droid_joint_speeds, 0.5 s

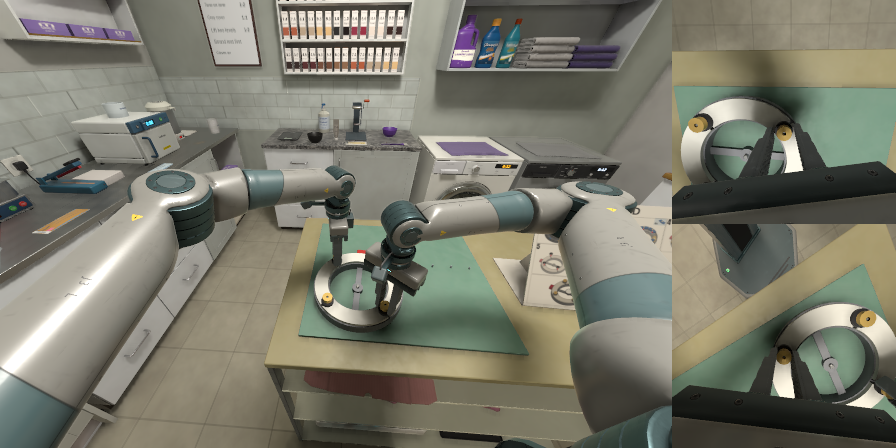R joints 89 53 -93 136 -94 88 -38, 434 -234 907, 0 0 -100, 86 52 0, 26. L joints 96 -9 -105 64 -78 79 -30, 635 -159 905, 0 1 -100, 98 -18 0, 37. Torso joints 676. Base. Camera 141 -25 1416, 78 -20 -60, -26 -97 0

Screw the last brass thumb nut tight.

[-0.02, 0.00, 0.02, -0.01, -0.01, 0.01, 2.12, 1.00, 0.07, -0.02, -0.14, -0.01, 0.16, -0.10, 2.10, 0.71, 0.003, 0.000, 0.000, 0.000]
